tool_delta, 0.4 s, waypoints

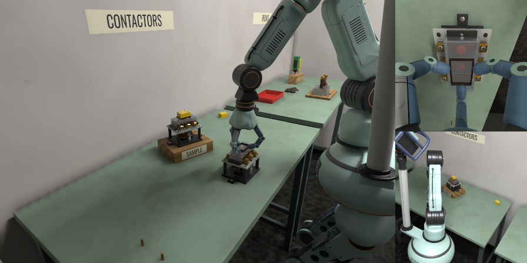R 143 412 769, -2 100 1, 40 1 -91, 39, tips 0 -28 131, 24 14 130, -23 14 130. Base. Camera 512, -1 41 91, 100 3 0

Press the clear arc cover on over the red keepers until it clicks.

R501500492500500500498t500500500i500500501m500500500 B500499500
